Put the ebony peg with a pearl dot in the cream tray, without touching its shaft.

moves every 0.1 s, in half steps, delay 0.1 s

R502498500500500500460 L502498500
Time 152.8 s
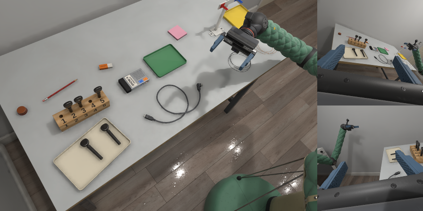C561 R580656383438507422422502562110e723714444 L497650210476507597593472525110e598736153

R489502498502500498460
R471508496503502497460
R449516492507504494460
R434522490510504492476
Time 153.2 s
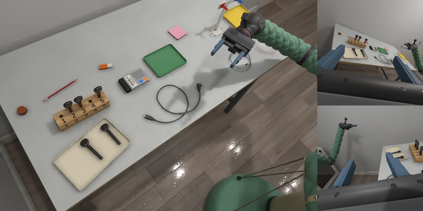C561 R576657382437509423422502563059e720712446 L497650210476507597593472525110e598736153

R420526491512506489500e421464533
R412528490512506487500e397502508 L503496497
R408530489512506487500e389516495
R399532487514506487500e383504497
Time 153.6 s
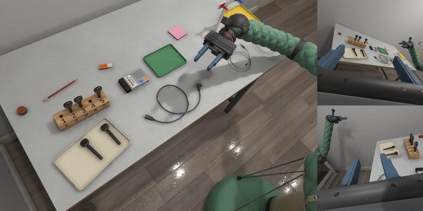C561 R558664380436521426425503566046e705707451 L497650210476507597593472525110e598736153

R397532487515508486500e385496498
R397532487515508486500
R395534488515508486500 L502498500
R396534490513508485500
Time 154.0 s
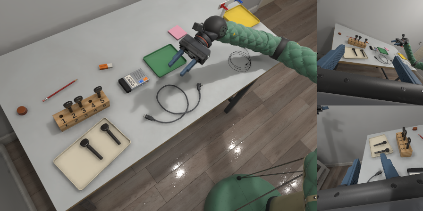C561 R535671377436535432428503569046e681707450 L497650210476507597593472525110e598736153

R396534490513508485500
R397532489515508486500 L504496499
R397532487515508486500
R397534487514508487500
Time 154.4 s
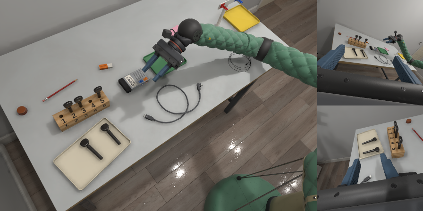C561 R512679375437548439432504573046e658706446 L496650210476507597593472525110e598736153

R397534487514506487500
R397532487515506486500
R399530487515508486500
R399532487515508486500
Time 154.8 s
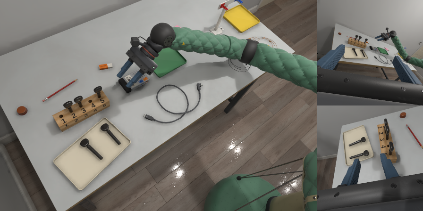C561 R489687372440561447435503576046e636702437 L496650210476507597593472525110e598736153

R401530487514508487500
R407528487514508487500e404476435
R417524485512506489500
R432520486510504492500
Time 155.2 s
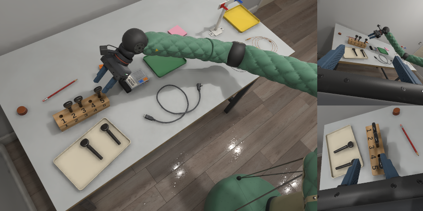C561 R468694369445571457439502580046e616696426 L496650210476507597593472525110e598736153

R447516491509504492500
R464508493505504495500
R478504494503504497500
R492500500502502500500
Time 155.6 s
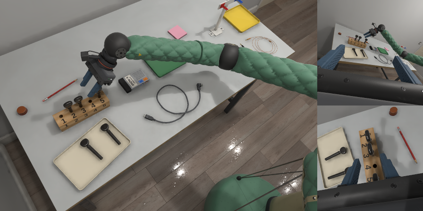C561 R457698367448576462441501581046e605691418 L496650210476507597593472525110e598736153

hold
hold
hold
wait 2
R506494501
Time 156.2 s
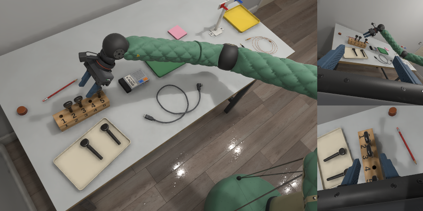C561 R456698367447576462442500581046e603691417 L496650210476507597593472525110e598736153

R507494503
hold
hold
hold
R492510491
